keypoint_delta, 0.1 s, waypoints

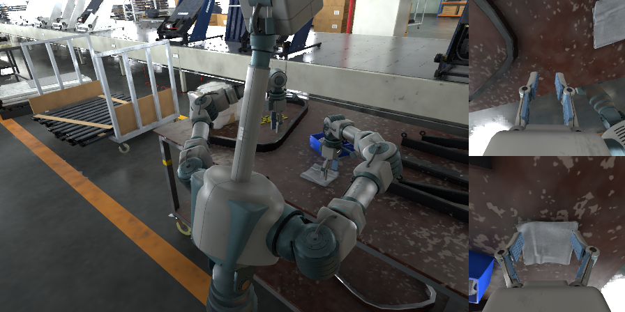R 359 689 1057, 1 100 0, -68 0 -73, 84. L 158 549 1224, 0 100 0, 40 0 -92, 32. Base. Camera 1522, -2 49 87, 100 5 0

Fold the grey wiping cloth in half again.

R499464489495502495504500503 L500499500499501499499501499 B500501500
